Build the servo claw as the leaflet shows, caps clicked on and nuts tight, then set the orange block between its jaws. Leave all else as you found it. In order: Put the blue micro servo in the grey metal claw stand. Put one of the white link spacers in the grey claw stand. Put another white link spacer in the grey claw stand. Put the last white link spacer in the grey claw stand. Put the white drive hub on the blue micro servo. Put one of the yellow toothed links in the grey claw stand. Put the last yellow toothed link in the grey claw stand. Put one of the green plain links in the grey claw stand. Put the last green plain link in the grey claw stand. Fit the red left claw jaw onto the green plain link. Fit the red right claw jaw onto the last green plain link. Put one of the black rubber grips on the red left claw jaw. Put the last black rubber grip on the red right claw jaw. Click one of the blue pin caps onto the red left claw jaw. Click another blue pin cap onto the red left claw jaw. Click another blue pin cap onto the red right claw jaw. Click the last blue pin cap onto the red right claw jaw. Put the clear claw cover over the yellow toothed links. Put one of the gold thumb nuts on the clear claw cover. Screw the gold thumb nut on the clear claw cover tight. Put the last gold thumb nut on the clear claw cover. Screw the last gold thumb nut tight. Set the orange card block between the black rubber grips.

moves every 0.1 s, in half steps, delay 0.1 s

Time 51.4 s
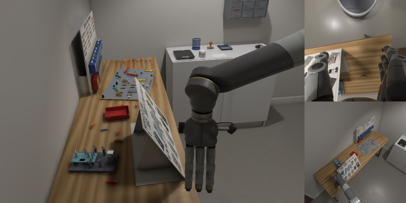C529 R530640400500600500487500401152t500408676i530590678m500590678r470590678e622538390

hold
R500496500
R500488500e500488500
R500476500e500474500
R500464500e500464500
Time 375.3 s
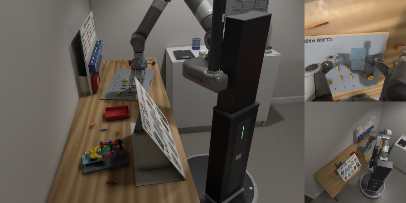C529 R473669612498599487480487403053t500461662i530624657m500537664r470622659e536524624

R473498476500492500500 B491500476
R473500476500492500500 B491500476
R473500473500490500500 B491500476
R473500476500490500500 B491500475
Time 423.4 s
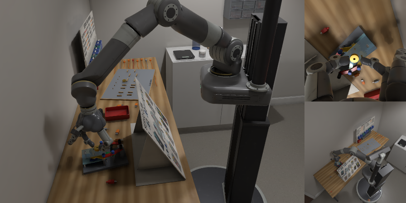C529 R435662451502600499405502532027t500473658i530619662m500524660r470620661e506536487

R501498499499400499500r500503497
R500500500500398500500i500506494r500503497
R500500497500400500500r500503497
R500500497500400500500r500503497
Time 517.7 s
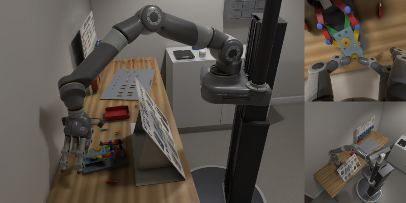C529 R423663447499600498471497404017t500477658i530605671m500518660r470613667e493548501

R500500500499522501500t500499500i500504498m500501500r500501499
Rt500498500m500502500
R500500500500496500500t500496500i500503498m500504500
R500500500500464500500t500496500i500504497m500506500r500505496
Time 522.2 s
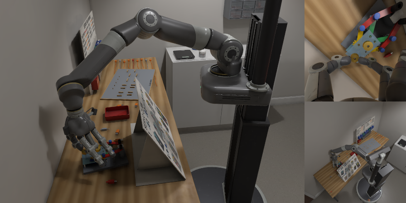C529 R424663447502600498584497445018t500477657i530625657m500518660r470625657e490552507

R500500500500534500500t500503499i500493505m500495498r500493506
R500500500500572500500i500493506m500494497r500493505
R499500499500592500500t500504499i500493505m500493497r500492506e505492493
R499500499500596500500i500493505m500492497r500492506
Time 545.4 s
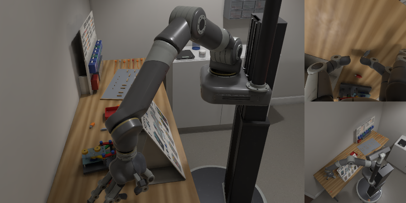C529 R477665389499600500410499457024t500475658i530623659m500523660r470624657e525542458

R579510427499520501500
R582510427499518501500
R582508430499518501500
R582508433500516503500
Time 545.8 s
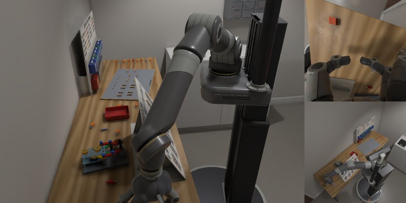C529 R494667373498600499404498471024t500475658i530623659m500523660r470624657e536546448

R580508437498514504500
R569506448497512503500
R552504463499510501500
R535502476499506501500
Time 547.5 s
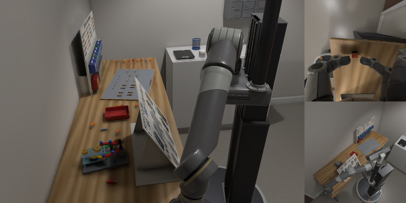C529 R516673357495600499401495487024t500475658i530623659m500523660r470624657e551556438

R499518501
hold
hold
R500500500t500504500i500502498m500496500
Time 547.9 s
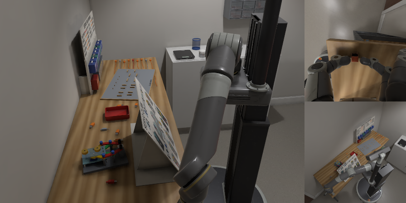C529 R516678357495600499401495487024t500475658i530623659m500523660r470624657e551559437

Rm500495500
Rt500504500m500495500
Rt500503500m500495500
Rt500503500m500495500
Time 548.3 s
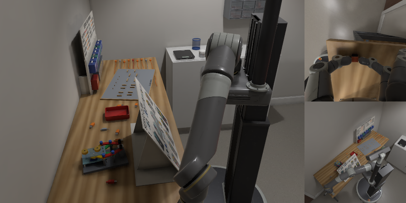C529 R516678357495600499401495487017t500479657i530622659m500519660r470624657e551559437

Rt500503500m500495500
Rt500500499m500498499
Rt500501498i500500499m500496497r500496504
R501500501i500498502r500493506
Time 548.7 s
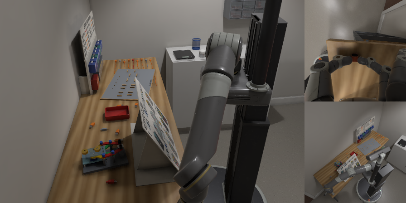C529 R516677357495600499401495487013t500480658i530622660m500516661r470624657e551559437

R501494501t500503499i500497502m500495498r500493506
R500486500t500504499i500498501r500495504
R500476500i500498502m500494498r500493505
R499472501t500505498i500499500m500493497r500493505
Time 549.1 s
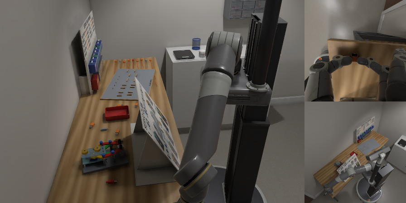C529 R516676357495600499401495487012t500480657i530615665m500515660r470618663e551558437

R500472500t500505498i500499500m500492496r500492505
R500474500t500506498i500497502m500491496r500492505
R501484501t500506497i500492505m500490495r500492505
Rt500507497i500492505r500492505
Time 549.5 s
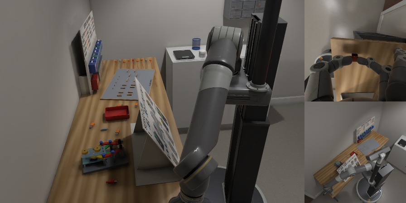C529 R516670357495600499401495487012t500480658i530612667m500515660r470609669e552554438

Ri500492505r500492504
Ri500493504r500494503
R497498503i500494503r500495502
R487496509r500496502
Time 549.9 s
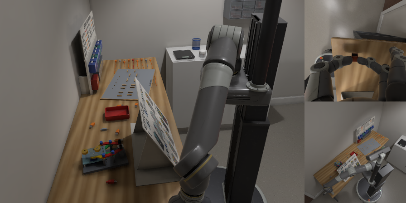C529 R516670357495600499401495487012t500480658i530603673m500515660r470599674e552554439

R472492520i500496502
R455490536i500496502r500498501
R440488547500500497500
R428486558
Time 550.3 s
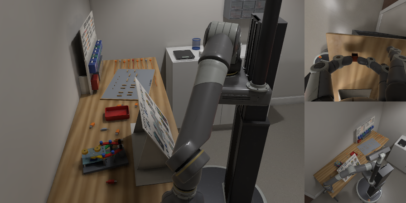C529 R510668361495600499401495487012t500480658i530597675m500515660r470596676e549550441

R421484562501498499500
R418484565501496499500
R417484566500498497500
R418486567
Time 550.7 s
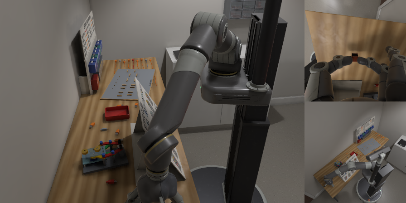C529 R493665375497600499401496485012t500480658i530596676m500515660r470595676e539545448

R419484569501498499500
R425484572
R428484575501498499500
R433484581500496497500
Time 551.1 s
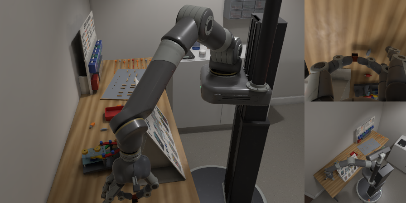C529 R475662390498600500401498484012t500480658i530596676m500515660r470595676e529541456

R440486585
R450486590500498500500
R459486595499496501500
R470486601499496501500
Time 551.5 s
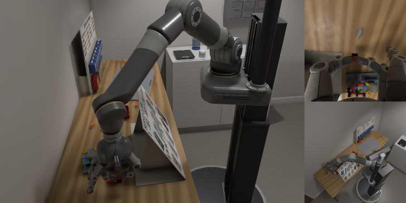C529 R462659409499600499402499482012t500480658i530596676m500515660r470595676e522535466

R480488605501496501500
R493490604501494501500
R503492603499494501500
R504492602499496501500
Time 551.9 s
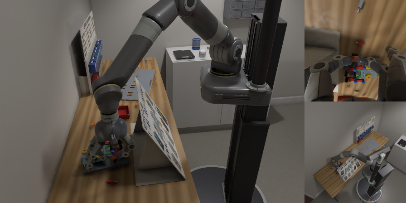C529 R457656431498600498403497478012t500480658i530596676m500515660r470595676e521526479

R506492595499496501500
R505494577500496500500
R503496557501496501500
R500504535
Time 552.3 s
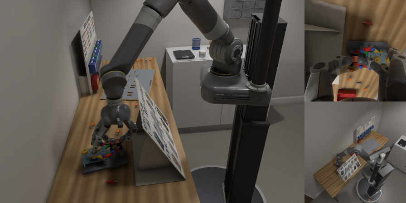C529 R458654453496600496404495474012t500480658i530596676m500515660r470595676e522516492

R502510520
R500510508
R500506503
R500504500
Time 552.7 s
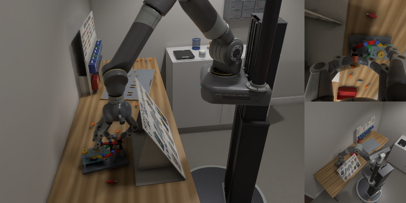C529 R458656457496600497404495473012t500480658i530596676m500515660r470595676e521516493

hold
R500502500
hold
hold
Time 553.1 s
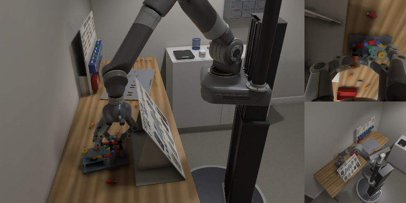C529 R458657457496600497404495473012t500480658i530596676m500515660r470595676e521517493

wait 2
R501504501499500499500
R501508501
R501510501499500499500
R501510501
R500512500
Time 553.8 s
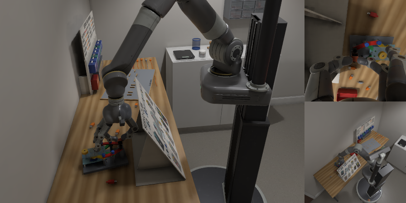C529 R458659457497600496404496473012t500480658i530596676m500515660r470595676e520518493

R500516500
R500514500
R500510500
hold
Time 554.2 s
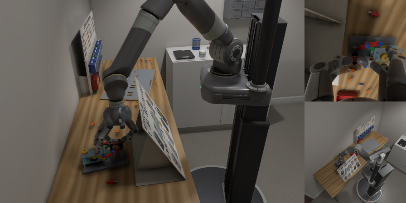C529 R458661457497600496404496473012t500480658i530596676m500515660r470595676e518519492

hold
Rt500503498m500495497
Rt500500501m500499500
Rt500498500m500501500
Rt500497500m500503500
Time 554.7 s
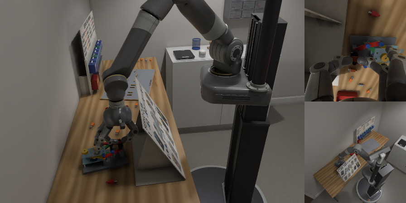C529 R458661457497600496404496473012t500480658i530596676m500516660r470595676e518519492

Rt500495500m500505500
Rm500504500
Rt500499500i500507497m500503500r500507497
Ri500517490r500517491
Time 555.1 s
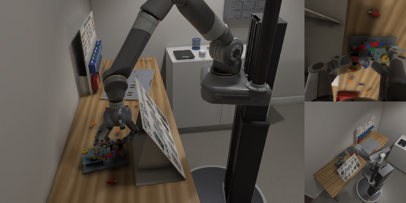C529 R458662457497600496404496473020t500476658i530596676m500520660r470595676e518519492

R500490500t500494500i500521487m500508500r500522486
R500472500t500488502i500519487m500512500r500519487
R496448498t500489502i500513490m500511500r500513490
R485428492501500499500t500492501i500507494r500508494
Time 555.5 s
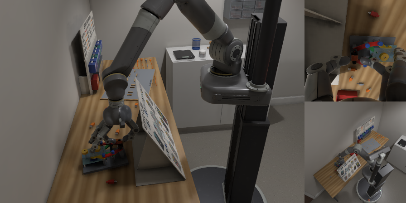C529 R458659457497600496404496473031t500472658i530616664m500526660r470616664e520518493

R470416482503502497500i500503497
R454412471504500496500t500499499i500505496r500502498
R450416467504500496500t500500499
R453424470503500497500t500500499r500503497
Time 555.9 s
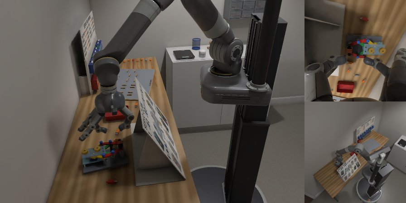C529 R452641453498600498404498473045t500465659i530621660m500533660r470623659e523514494

R463440474503500497500
R474458483
R483478491
R494492497
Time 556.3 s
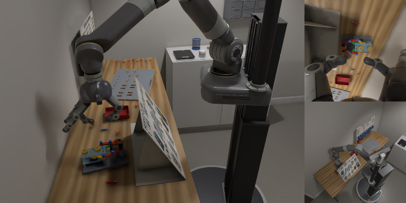C529 R444628448500600500404500474045t500465658i530625657m500533660r470622659e522516492

R500498500
hold
hold
hold
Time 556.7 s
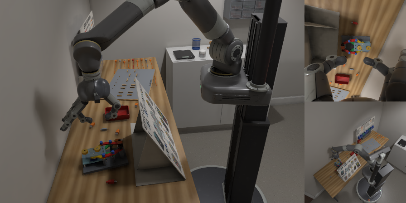C529 R443627447500600500404500473045t500465658i530625657m500533660r470622659e522517492

hold
hold
hold
hold
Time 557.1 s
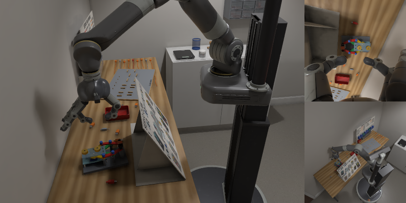C529 R443627447500600500404500473045t500465658i530625657m500533660r470622659e522517492

hold
hold
hold
hold
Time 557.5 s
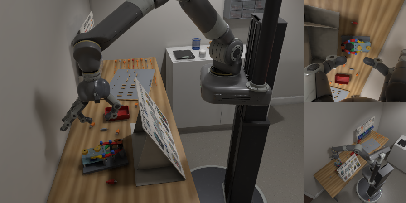C529 R443627447500600500404500473045t500465658i530625657m500533660r470622659e522517492

done
